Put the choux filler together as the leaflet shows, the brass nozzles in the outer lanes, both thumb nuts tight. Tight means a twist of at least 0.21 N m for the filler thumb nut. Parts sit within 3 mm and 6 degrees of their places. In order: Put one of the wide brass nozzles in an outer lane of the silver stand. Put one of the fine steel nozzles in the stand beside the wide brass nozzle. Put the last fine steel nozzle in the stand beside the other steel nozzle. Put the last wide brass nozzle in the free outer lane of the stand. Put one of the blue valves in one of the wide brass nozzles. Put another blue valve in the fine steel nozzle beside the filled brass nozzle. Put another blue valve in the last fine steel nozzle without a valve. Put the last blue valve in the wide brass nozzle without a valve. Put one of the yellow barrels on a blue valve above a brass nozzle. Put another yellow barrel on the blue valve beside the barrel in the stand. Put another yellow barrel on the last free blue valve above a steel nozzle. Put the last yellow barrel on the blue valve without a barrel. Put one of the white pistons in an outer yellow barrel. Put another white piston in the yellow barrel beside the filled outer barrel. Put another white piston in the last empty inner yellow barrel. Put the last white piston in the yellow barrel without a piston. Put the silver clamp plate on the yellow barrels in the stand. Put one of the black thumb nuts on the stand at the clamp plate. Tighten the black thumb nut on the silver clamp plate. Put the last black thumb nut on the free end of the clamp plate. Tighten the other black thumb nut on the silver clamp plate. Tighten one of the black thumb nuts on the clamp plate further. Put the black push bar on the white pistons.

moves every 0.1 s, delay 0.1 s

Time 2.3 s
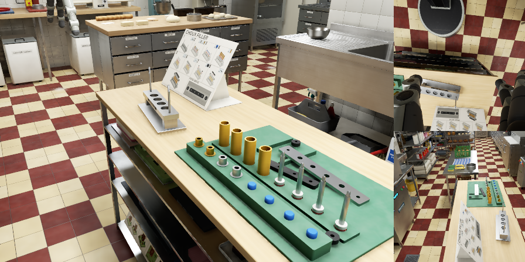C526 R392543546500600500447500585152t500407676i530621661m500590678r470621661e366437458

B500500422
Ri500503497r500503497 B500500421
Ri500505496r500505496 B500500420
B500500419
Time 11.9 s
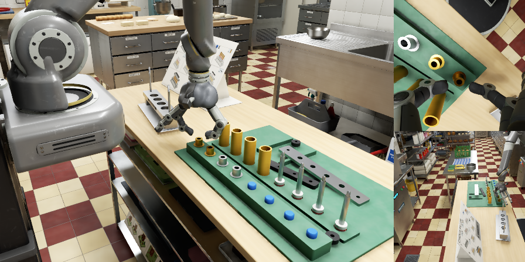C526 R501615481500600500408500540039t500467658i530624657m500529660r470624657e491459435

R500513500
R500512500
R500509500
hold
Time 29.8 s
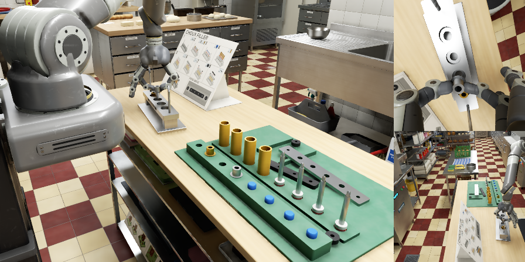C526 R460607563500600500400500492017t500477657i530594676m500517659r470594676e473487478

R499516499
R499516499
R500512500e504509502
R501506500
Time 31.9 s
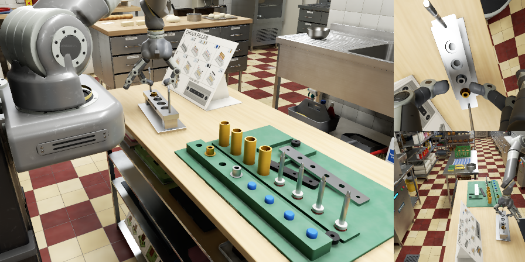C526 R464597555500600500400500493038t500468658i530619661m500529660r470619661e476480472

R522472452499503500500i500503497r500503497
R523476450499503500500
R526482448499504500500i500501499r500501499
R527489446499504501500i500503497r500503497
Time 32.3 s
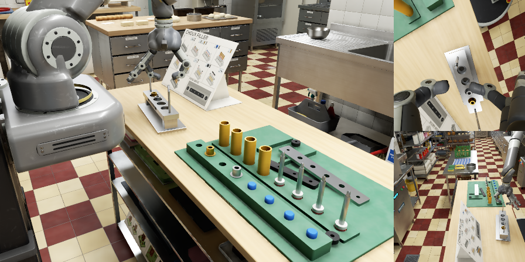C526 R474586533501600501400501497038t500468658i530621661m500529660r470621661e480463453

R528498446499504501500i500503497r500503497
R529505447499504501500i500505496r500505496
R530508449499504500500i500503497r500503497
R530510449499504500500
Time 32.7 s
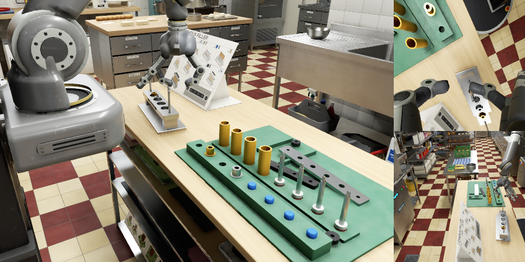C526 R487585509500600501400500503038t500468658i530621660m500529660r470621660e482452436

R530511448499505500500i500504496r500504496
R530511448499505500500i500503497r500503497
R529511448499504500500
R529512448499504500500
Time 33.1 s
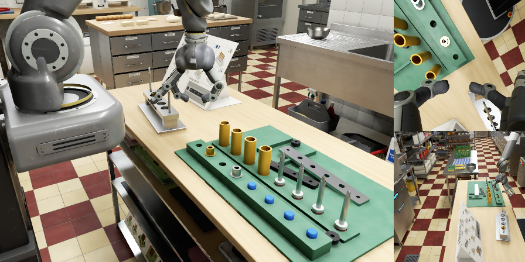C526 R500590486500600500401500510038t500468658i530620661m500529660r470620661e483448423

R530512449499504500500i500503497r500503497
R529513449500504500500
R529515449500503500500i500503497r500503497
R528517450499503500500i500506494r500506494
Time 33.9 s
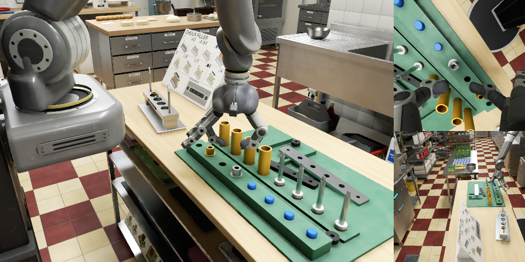C526 R524606443499600501402499520038t500468658i530619662m500529660r470621661e493451402

R505521491r500503497
R501515498499501500500
R500507500r500505496
hold
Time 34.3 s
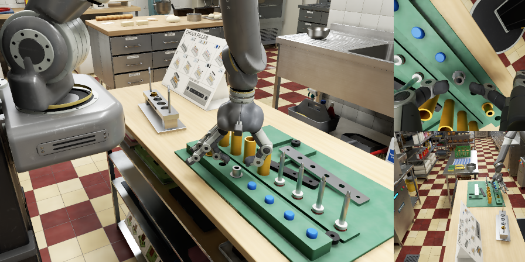C526 R526614439499600500402499521038t500468658i530619662m500529660r470621660e499457403

Rr500503497
hold
hold
R499503501
R498507501500500499500
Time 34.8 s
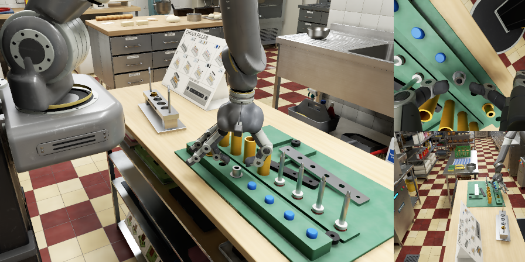C526 R526614439500600500402500521038t500468658i530619662m500529660r470625657e500457403

R499511500
R500513500
R500512500
R500508499
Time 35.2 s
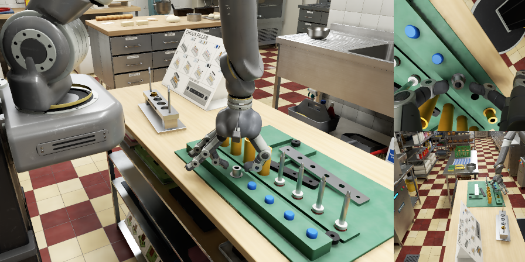C526 R526619440500600500402500521038t500468658i530619662m500529660r470625657e502459407

R500504500
hold
hold
hold
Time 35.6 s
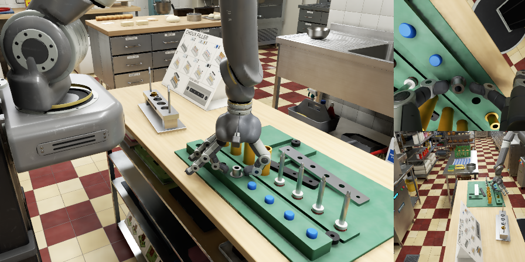C526 R526621439500600500402500521038t500468658i530619662m500529660r470625657e503461408

Rt500505500m500495500
hold
Rt500505500m500495500
Rt500504500m500495500
Rm500495500
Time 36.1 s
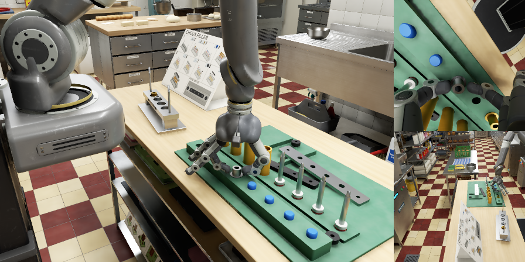C526 R526621439500600500402500521028t500473658i530619662m500524660r470625657e503461408

Rt500503500m500495500
Rt500503499m500495500
Rt500504499m500495500
Rt500499500m500499500
Rt500502499i500505496m500496498r500498502
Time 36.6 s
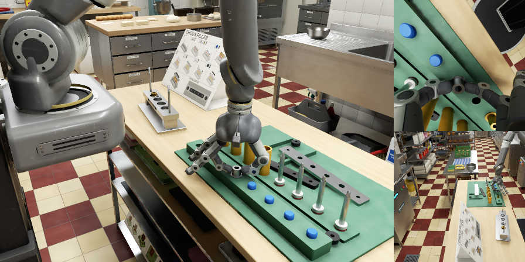C526 R526621439500600500402500521019t500476658i530619662m500518661r470625657e503461408

Rt500504497i500501499m500492495r500493506
Rt500507496i500496503m500489494
R500497500i500492506r500492506
R500492500t500507497i500493505m500489495r500492506
R500486500i500497502r500492506
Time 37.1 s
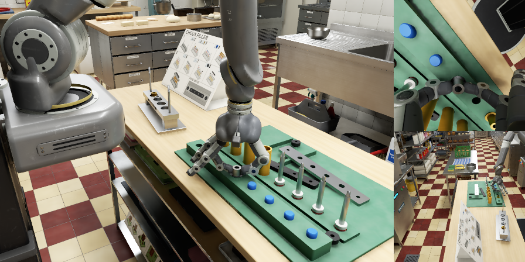C526 R526621439500600500402500521017t500477657i530613667m500517659r470618663e503461408

R500481500i500499500r500492505
R500481500r500492505
R499485500r500492505
R500491500i500504497r500492505
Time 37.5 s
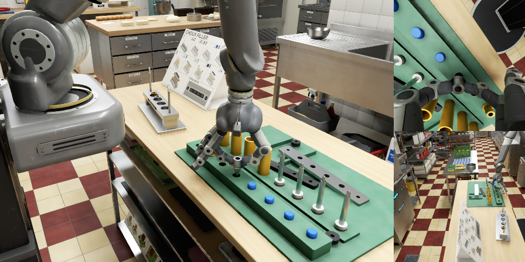C526 R526613439501600500402501521017t500477657i530604673m500517659r470608669e498456404

Rr500492505
hold
hold
hold
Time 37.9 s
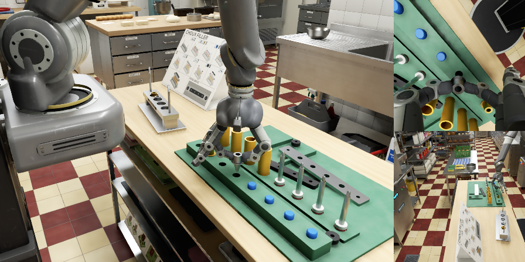C526 R526611439500600500402500521017t500477657i530602674m500517659r470599675e497455403

hold
R499500500
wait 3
R499494501
R498488504500499500500
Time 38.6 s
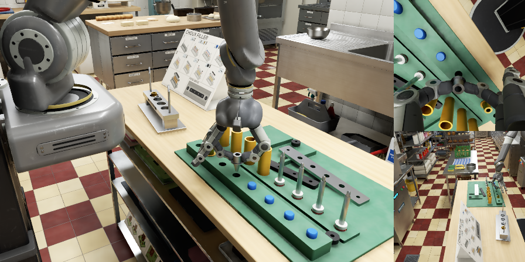C526 R526611439500600500402500521017t500477657i530602674m500517659r470598676e497455403

R495482511
R491479519500499500500
R487477530500498500500
R482476539
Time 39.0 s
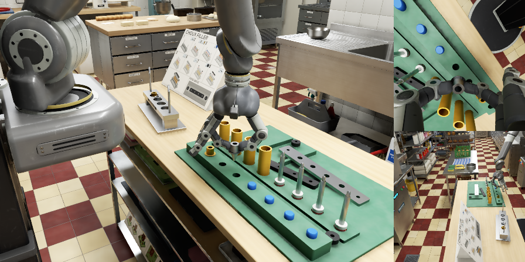C526 R524604444501600500402501520017t500477657i530602674m500517659r470598676e492451403

R480477545500497500500
R479479549500496501500
R478481551500496501500
R479483551500496500500e498501518
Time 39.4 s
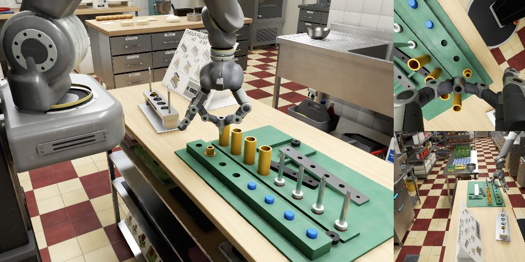C526 R515594464501600500401501515017t500477657i530602674m500517659r470598676e485447410

R478485552500496500500e500504520
R478486552501496501500
R477488553501496501500
R477489553500496500500
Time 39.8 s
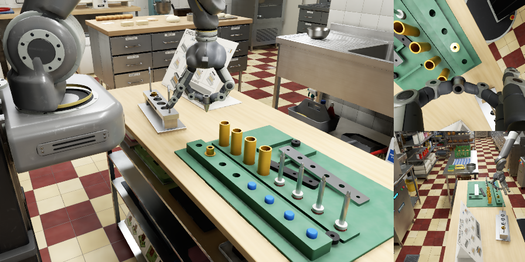C526 R505587487500600500400500509017t500477657i530602674m500517659r470598676e485449419

R477492553500495500500
R476493553501495500500
R475496552501496500500
R474498551501496500500
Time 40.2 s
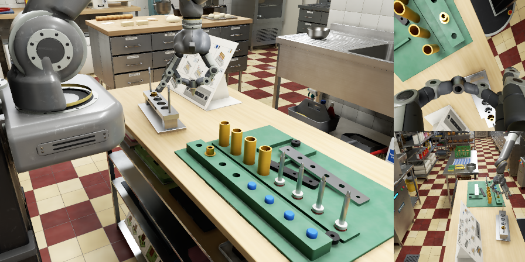C526 R494583511500600500400500502017t500477657i530602674m500517659r470598676e485454433

R473502551501496500500
R472506550501496500500
R469512546500496500500
R467518542500497500500
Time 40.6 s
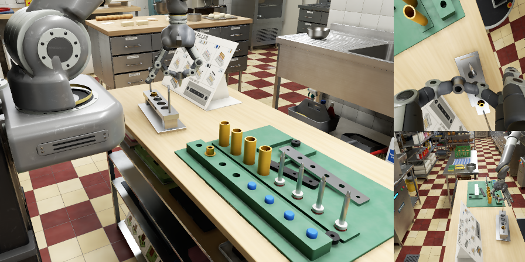C526 R482584534500600500400500496017t500477657i530602674m500517659r470598676e484463450

R468526534501497500500
R471531524
R479532514502498499500
R486529506
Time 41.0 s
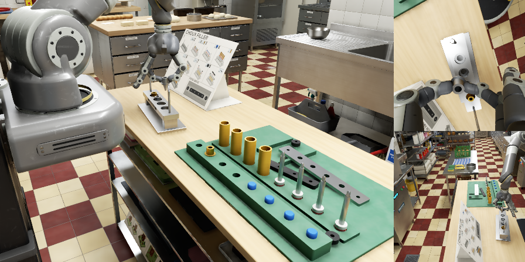C526 R468595550500600499400499492017t500477657i530602674m500517659r470598676e480475466

R494522501
R499514499
R500506499
hold
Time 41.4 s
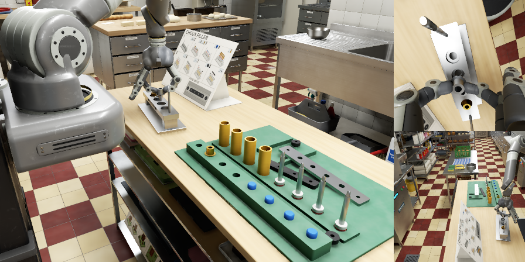C526 R464605551500600500400500491017t500477657i530602674m500517659r470598676e478480471

hold
hold
hold
R501504499
R502509499
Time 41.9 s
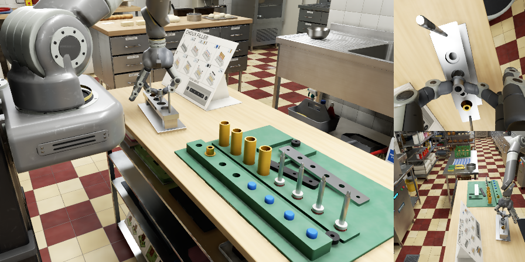C526 R464606551500600500400500491017t500477657i530602674m500517659r470598676e479480471

R502514499
R501515500
R500514500
R500511500
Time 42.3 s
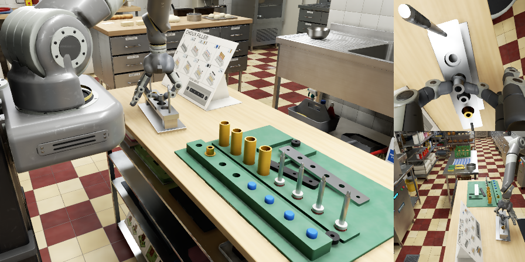C526 R465611551500600500400500491017t500477657i530602674m500517659r470598676e479483473

R500506500
hold
hold
hold
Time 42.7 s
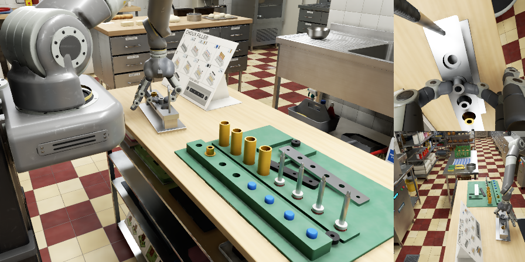C526 R465615551500600500400500491017t500477657i530602674m500517659r470598676e479485474

Rt500505498i500505497m500491496
R500500500500501500500t500502500i500502499m500497499
Rt500499500i500501500m500501500
R500499499500499500500t500498500m500502500
R500493499t500496499m500503499
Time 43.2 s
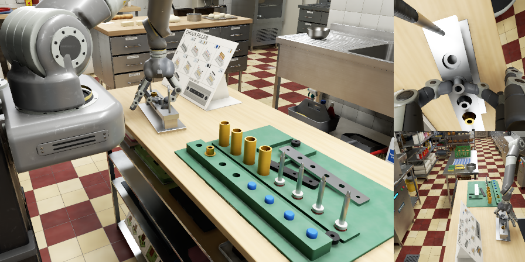C526 R465615551500600500400500492019t500476658i530603673m500518660r470598676e479485474

R500487500t500495500i500498501m500504499
R501479499t500493500i500511493m500510500r500513492
R503472496499501500500t500495500i500516489r500519487
R508467488t500497500i500516489r500519487
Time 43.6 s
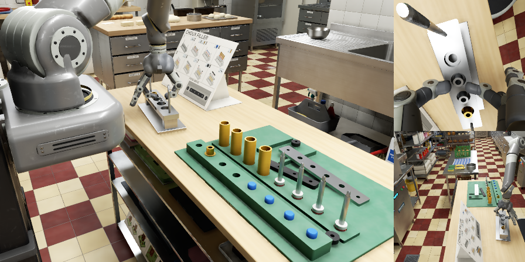C526 R465609551500600501400500491028t500471658i530603673m500523659r470600674e479482472

R512464478500502501500i500511491r500515489e508472473
R516462468500503501500r500509493e510468465
R520463461499504500500i500506494r500506495
R522470456499504500500
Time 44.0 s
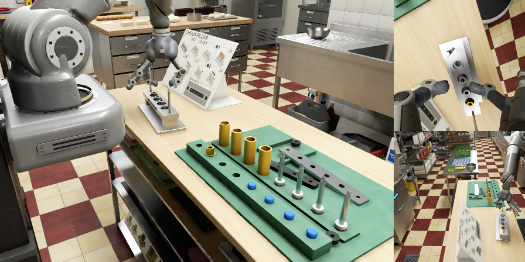C526 R470593542500600501400500494037t500468657i530620661m500529660r470621660e481469460

R522479453499505500500r500502498
R524492449499506501500i500502499
R526503447499506501500
R527511447499506500500
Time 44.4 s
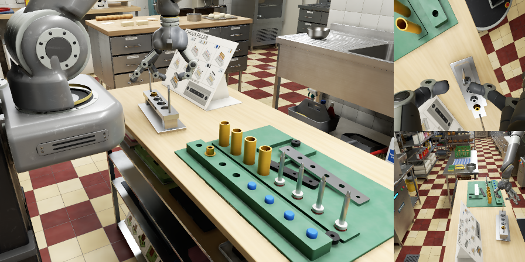C526 R480584521500600501400500501037t500468657i530624657m500529660r470624657e482456441

R527515448499506500500
R527517449499506500500
R528519450500506500500
R528521451500505500500
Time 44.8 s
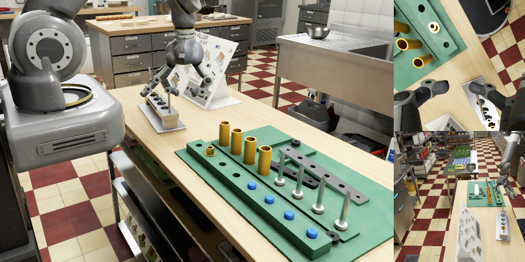C526 R492590498500600500401500511037t500468658i530625657m500529660r470624657e484450428

R527523452499505500500
R525526456499504500500
R523528461500503500500
R517528471500503500500
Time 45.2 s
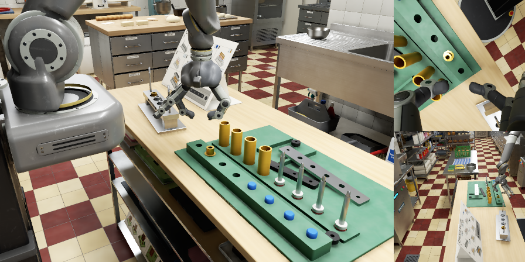C526 R504601476500600500402500518037t500468658i530625657m500529660r470624657e489451421

R510527481
R505521491
R501515498
R500507500
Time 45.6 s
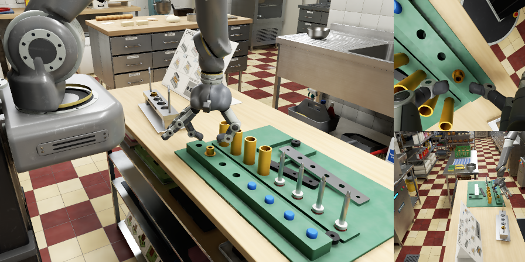C526 R509612467499600500402499521037t500468658i530625657m500529660r470624657e496457421

hold
hold
hold
hold
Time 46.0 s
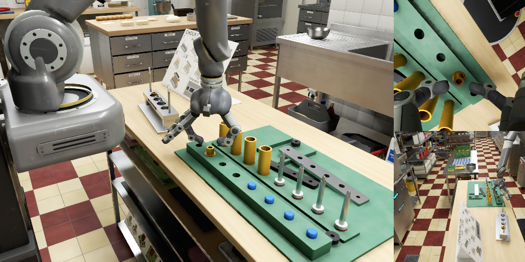C526 R509614467500600500402500521037t500468658i530625657m500529660r470624657e496458422

R500503500
R500507500
R500511500500501499500
R500513500
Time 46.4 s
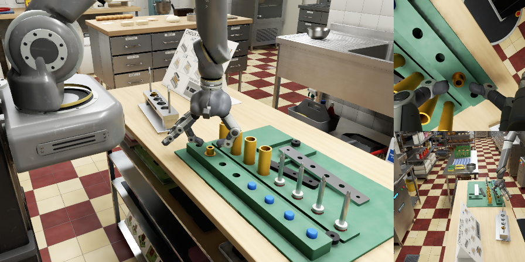C526 R509616467500600500402500521037t500468658i530625657m500529660r470624657e497459424

R499512500500500500500
R500509500
hold
hold
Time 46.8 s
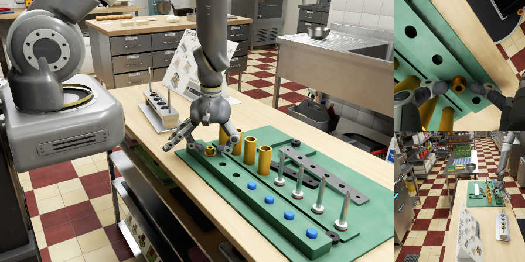C526 R509621467500600500402500521037t500468658i530625657m500529660r470624657e499462428

R500500499
hold
hold
hold
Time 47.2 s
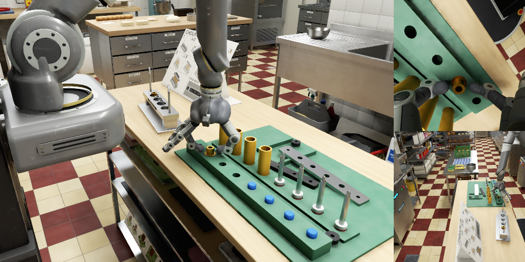C526 R509621467500600500402500521037t500468658i530625657m500529660r470624657e499462428

Rt500505500m500495500
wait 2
Rt500503500m500495500
Rt500502500m500495500
Rt500503500m500495500
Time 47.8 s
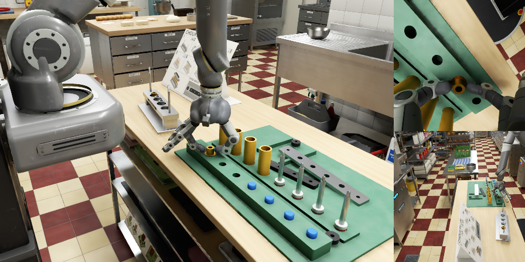C526 R509621467500600500402500521028t500473658i530625657m500524660r470624657e499462428

Rt500503500m500495500
Rt500504500m500495500
Rt500504500m500500501
Rt500501499m500498499r500500501
Rt500503498i500497503m500493496r500496504
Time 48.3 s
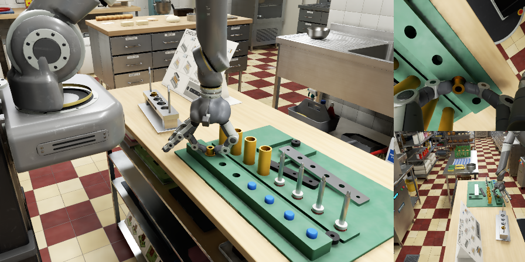C526 R509621467500600500402500521019t500476658i530625657m500519661r470624657e499462428

Rt500505497i500493506m500488494r500493506
R500497500i500491508r500493506
R500492500t500507497i500492506m500488495r500492506
R500487500i500492506r500492506
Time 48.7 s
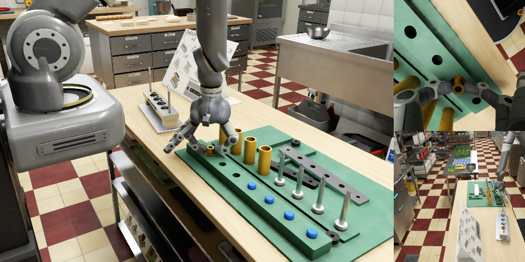C526 R509621467500600500402500521017t500477658i530619662m500517659r470619662e498462428

R500481501i500493505r500492506
R500480500r500492505
R500485500r500492505
R500491500t500507497i500501499r500492505
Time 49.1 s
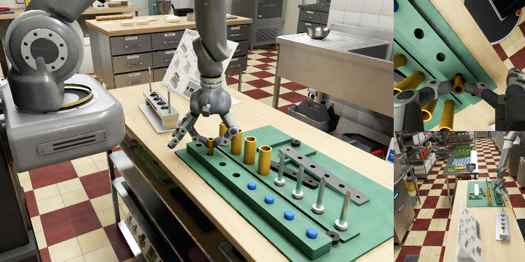C526 R509613467501600500402501521017t500477658i530607671m500517660r470610669e495457423

Rr500492505
hold
hold
hold
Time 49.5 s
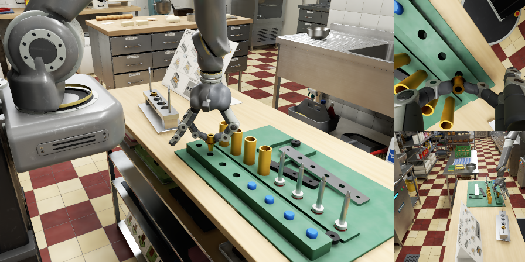C526 R509611467500600500402500521017t500477658i530603673m500517660r470601674e494456421

R499494502
R497487504
R494481511500499500500
R490478520500498500500
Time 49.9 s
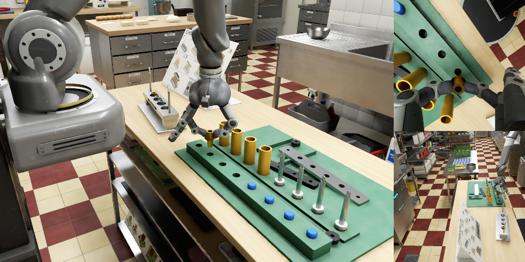C526 R508607469500600500402500521017t500477658i530603674m500517660r470599675e493454420

R486475531499497500500
R483474541499496500500
R481475547500495501500
R481476550500494501500
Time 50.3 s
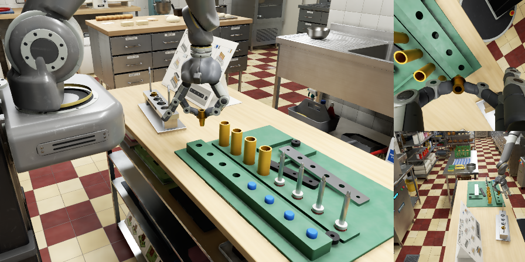C526 R502596484501600499401501516017t500477658i530603674m500517660r470599675e487451422

R481478552500494500500
R481481554500494500500
R482484556500494500500
R483487555501494500500
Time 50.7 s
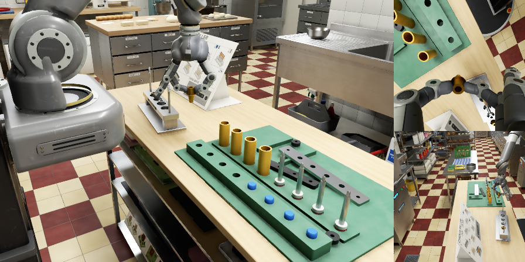C526 R493587508500600499400500507017t500477658i530603674m500517660r470599675e485453432

R482492555501494500500
R480498553501494500500
R479507545500495500500
R477515534500496500500
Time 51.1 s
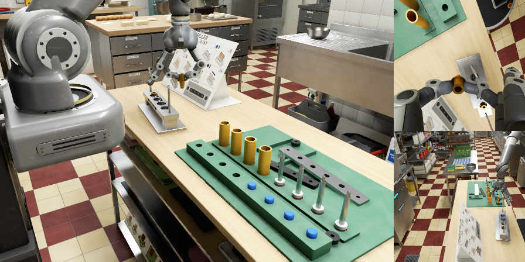C526 R485584532500600499400500497017t500477658i530603674m500517660r470599675e485461447

R473525521501496500500
R471532510502497500500
R476533503501498500500e499515515
R483529499e501513512
